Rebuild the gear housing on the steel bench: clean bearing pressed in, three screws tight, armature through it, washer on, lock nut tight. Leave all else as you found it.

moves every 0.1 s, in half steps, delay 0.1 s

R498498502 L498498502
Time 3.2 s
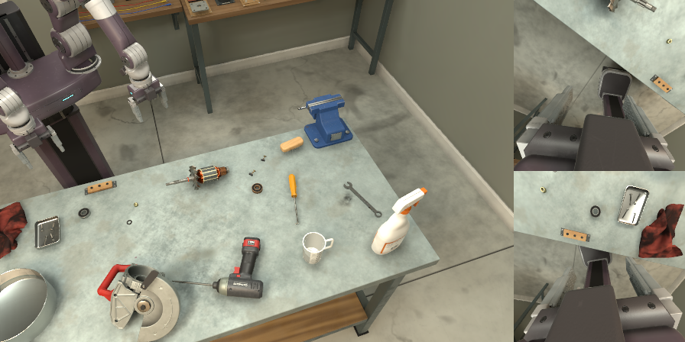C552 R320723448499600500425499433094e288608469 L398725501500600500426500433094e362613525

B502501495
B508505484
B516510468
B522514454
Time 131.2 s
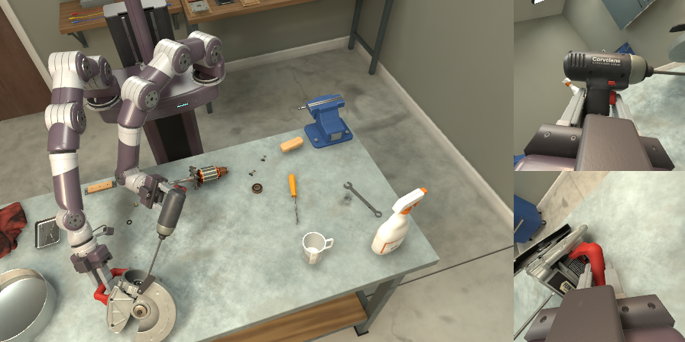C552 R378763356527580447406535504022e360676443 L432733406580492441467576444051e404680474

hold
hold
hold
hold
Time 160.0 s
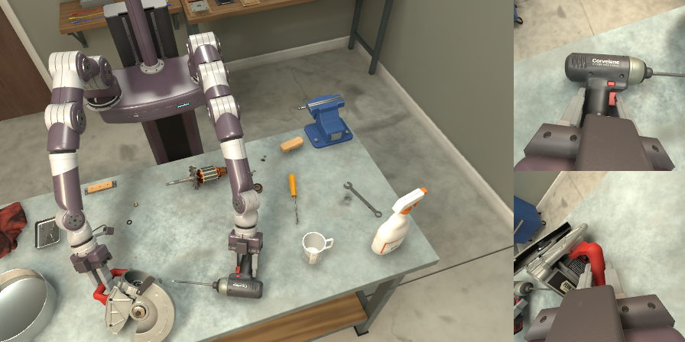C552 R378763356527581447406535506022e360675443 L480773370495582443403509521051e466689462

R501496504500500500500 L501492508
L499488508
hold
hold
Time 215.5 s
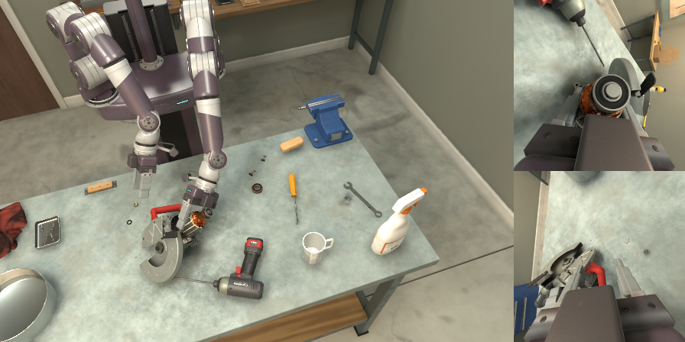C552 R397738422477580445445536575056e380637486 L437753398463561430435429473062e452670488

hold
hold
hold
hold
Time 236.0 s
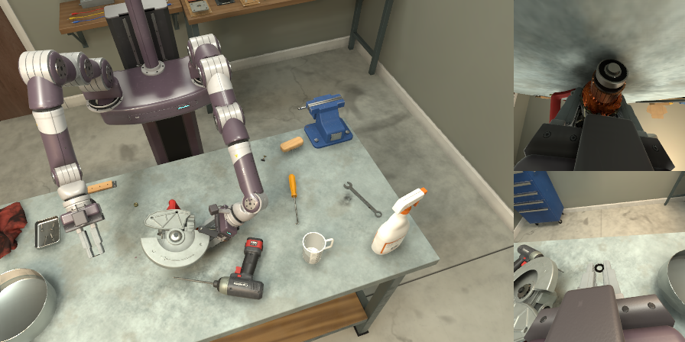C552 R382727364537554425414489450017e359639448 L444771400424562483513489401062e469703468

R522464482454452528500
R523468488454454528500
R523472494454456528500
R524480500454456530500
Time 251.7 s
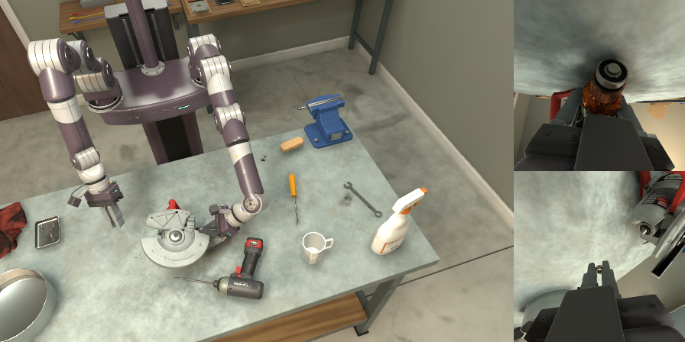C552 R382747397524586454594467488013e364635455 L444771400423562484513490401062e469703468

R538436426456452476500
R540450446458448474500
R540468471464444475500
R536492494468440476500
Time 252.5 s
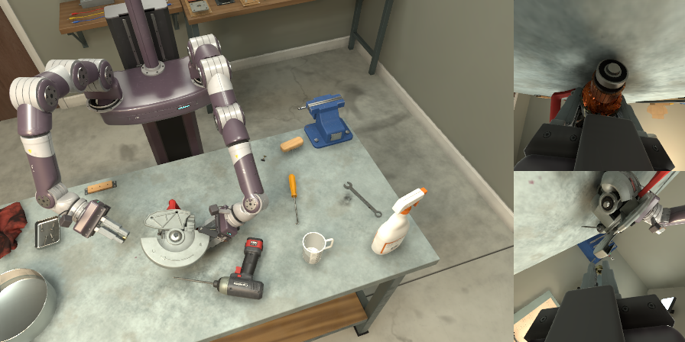C552 R396738384588539473544453576013e347661437 L444771400423562484513490401062e469703468

R498572557498448487500
R508562548499462494500
R520548536500474498500
R529530521500486498500
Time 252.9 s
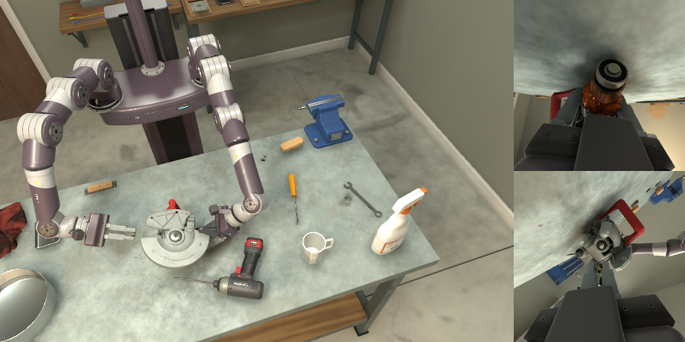C552 R396751394595532503513452587013e346677433 L444771400423562484513490401062e469703468

R530514512
R523506506
R514502502
R506500501
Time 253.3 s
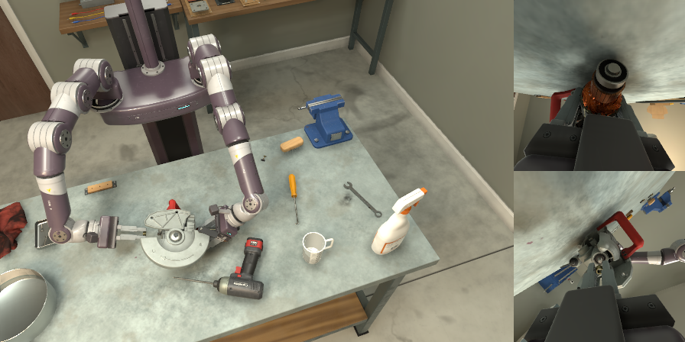C552 R402756397595531510507452587013e350682432 L444771400423562484513490401062e469703468

R502498502
hold
hold
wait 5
R504498501
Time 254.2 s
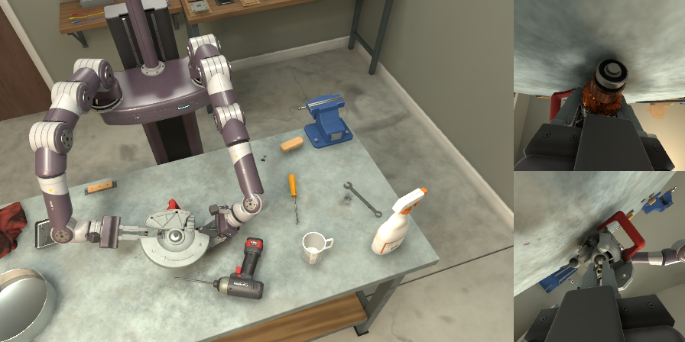C552 R403756397595531509507452587013e350682432 L444771400423562484513490401062e469703468

R506498501500500502500
R510498502
R512498502502498502500
R514500502
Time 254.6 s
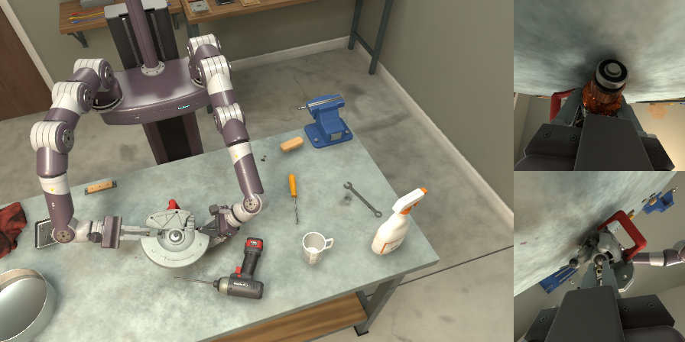C552 R404756396594532510507452587013e351682432 L444771400423562484513490401062e469703468

R516500503
R514500502
R510500502500500502500
R506500503
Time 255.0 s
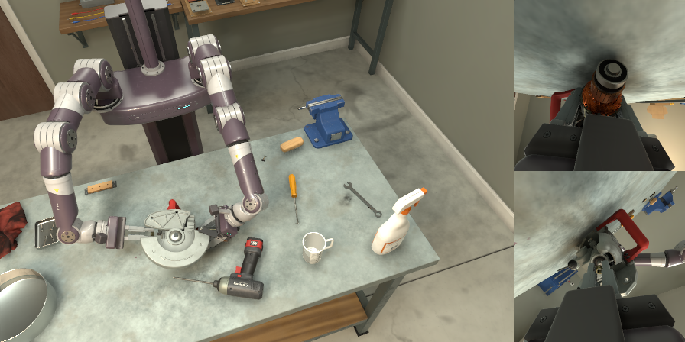C552 R407757396594533511507451587013e354682431 L444771400423562484513490401062e469703468

R504498503
hold
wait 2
R502498502
R504500503
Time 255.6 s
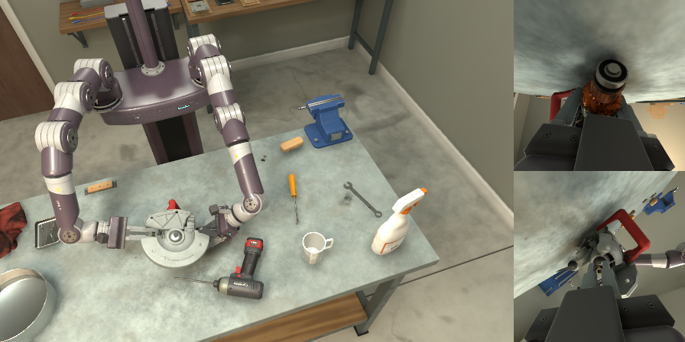C552 R408757396594533511507451587013e354682431 L444771400423562484513490401062e469703468

R506500503
R507500505
R507500505
R506500503
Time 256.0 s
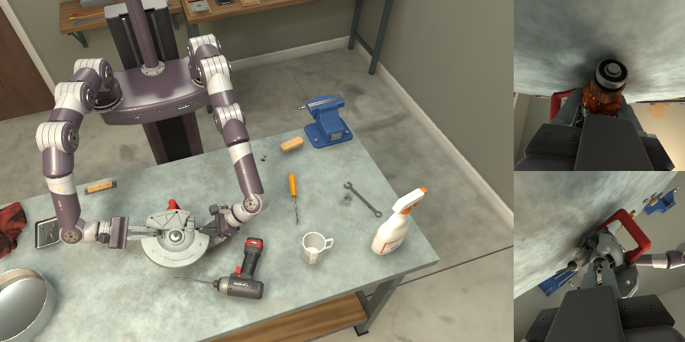C552 R409757397594533511507451587013e355682431 L444771400423562484513490401062e469703468

R506500503
R506500503
R506500503500498498500
R508500503
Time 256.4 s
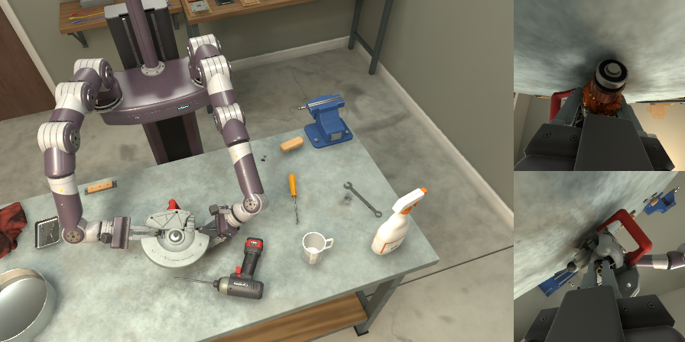C552 R410757397594533511507451587013e356682431 L444771400423562484512490401062e469703468

R500498502500500500500 L499498504
hold
hold
hold
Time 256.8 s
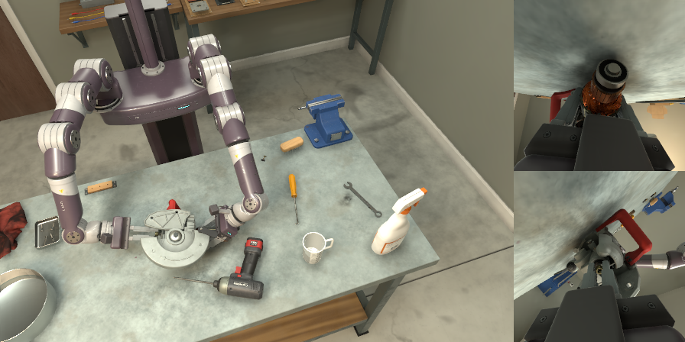C552 R410757397594532511507451587013e356683431 L444771400424562484513490401062e469703468

hold
hold
hold
hold
R498496502
hold
R500498502
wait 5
R500498502506502501500
R500498502542514505500
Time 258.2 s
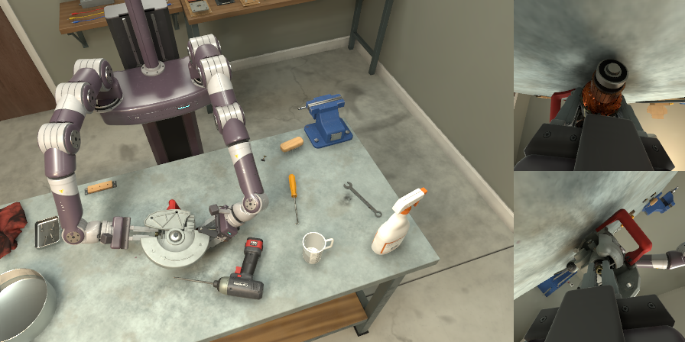C552 R410758397594532511507451587013e356683431 L444771400424562484513490401062e469703468

R500498502581528511500
R500498502599534514500
R500498502601534514500
R500498502599536514500
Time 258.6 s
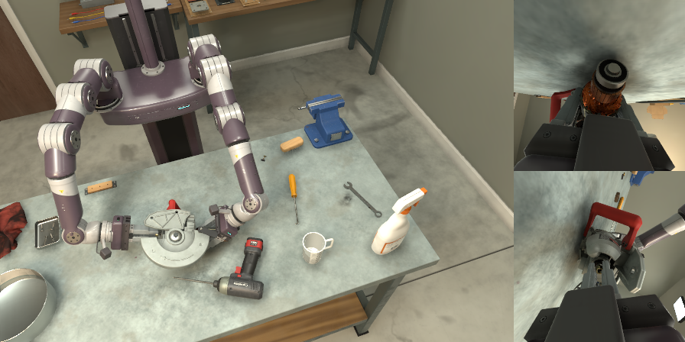C552 R410757397594532512525412540013e356683431 L444771400424562484513490401062e469703468

R500498502601536514500
R500498502601534514500
R500498502601534514500
R500500502601534516500
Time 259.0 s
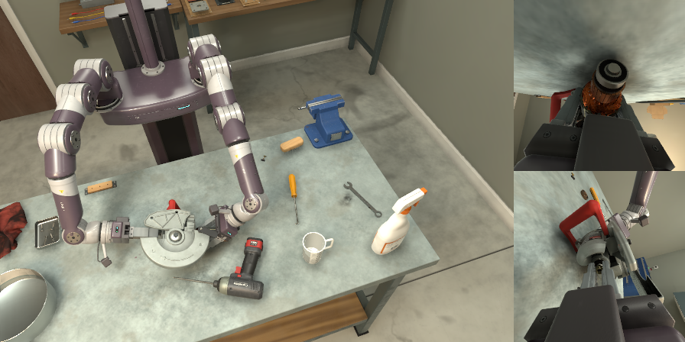C552 R410757397594531511533414461013e356683431 L444771400424562484513490401062e469703468

R500500502601534516500
R500500502601534514500
R500500502601534514500
R500500502601534516500
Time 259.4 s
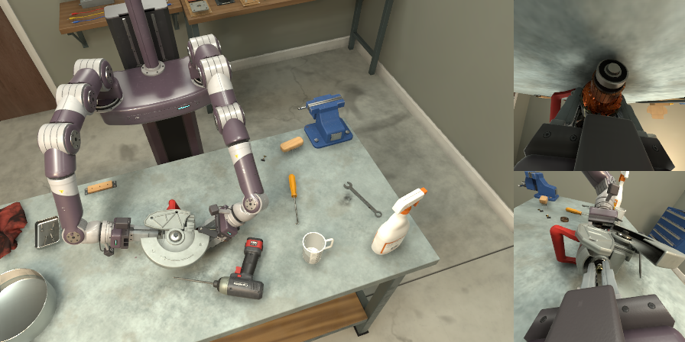C552 R410757397594531511521471407013e356683431 L444771400424562484513490401062e469703468

R500500502603534514500
R499500504603534514500
R499500504601534514500
R499500504601534514500
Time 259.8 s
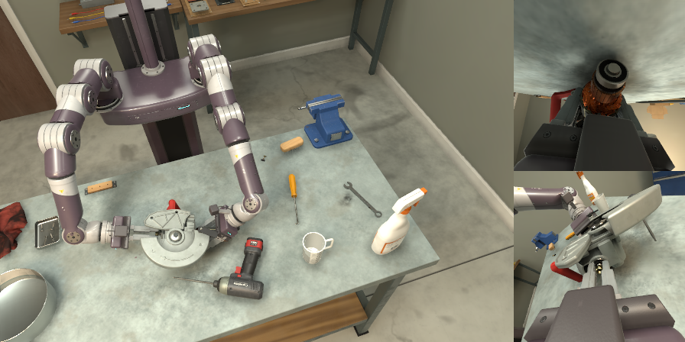C552 R410757397594532511495546412013e356683431 L444771400423562484513490401062e469703468

R499500504603534514500
R499500504603534514500
R499500504601534514500
R499500504601534514500
